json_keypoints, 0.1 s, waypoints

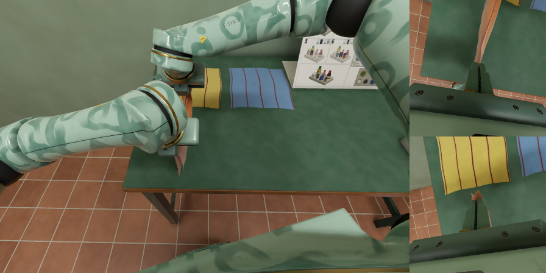R 568 -73 958, 48 -13 -87, -27 -96 0, 2. L 398 -17 958, 41 -12 -90, -28 -96 1, 2. Base. Head -15 56. Camera 149 -18 1326, 54 -14 -83, -26 -97 0
{"right": {"points": [510.7, -57.4, 1062.0, 571.4, -62.9, 958.1, 565.4, -84.1, 958.0]}, "left": {"points": [348.8, -2.4, 1066.5, 394.6, -27.8, 958.0, 400.7, -6.8, 957.9]}, "base": [0.0, 0.0, 0.000], "head": [-0.262, 0.977]}

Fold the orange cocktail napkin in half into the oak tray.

{"right": {"points": [511.0, -58.2, 1063.6, 571.7, -64.6, 959.8, 566.1, -84.7, 959.8]}, "left": {"points": [350.0, -2.7, 1068.5, 395.5, -27.0, 959.7, 401.1, -7.8, 959.6]}, "base": [-0.3, -0.1, 0.000], "head": [-0.256, 0.976]}
